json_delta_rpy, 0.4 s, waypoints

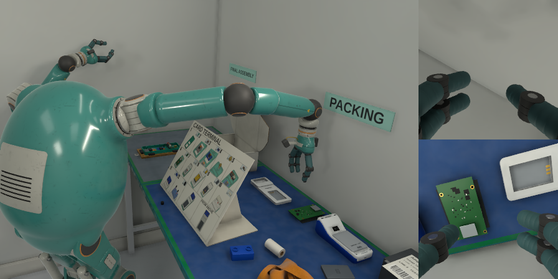R 312 -728 147, 1 2 -100, 82 57 2, 53, tips 0 -36 146, 12 35 147, -12 35 147. L 566 279 491, 95 -20 23, -7 61 79, 33, tips 0 26 146, 12 -24 147, -12 -25 147. Base. Camera -792 -803 659, 87 34 -35, 37 -93 4

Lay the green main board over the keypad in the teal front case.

{"right": {"position": {"x": -19.6, "y": -48.0, "z": -66.3}, "rotation": {"roll": -0.4, "pitch": 0.3, "yaw": 9.1}, "grip": 0.43, "thumb": {"thumb_x": 0.0, "thumb_y": -0.5, "thumb_z": 0.0}, "index": {"index_x": 0.0, "index_y": 0.4, "index_z": 0.0}, "middle": {"middle_x": 0.0, "middle_y": 0.5, "middle_z": -0.1}}, "left": {"position": {"x": 0.4, "y": 0.0, "z": -0.3}, "thumb": {"thumb_x": 0.0, "thumb_y": -0.3, "thumb_z": 0.0}, "index": {"index_x": 0.0, "index_y": 0.1, "index_z": 0.0}, "middle": {"middle_x": 0.0, "middle_y": 0.4, "middle_z": 0.0}}, "base": {"forward": 0.1, "left": -0.1, "turn_left": 0.0}}
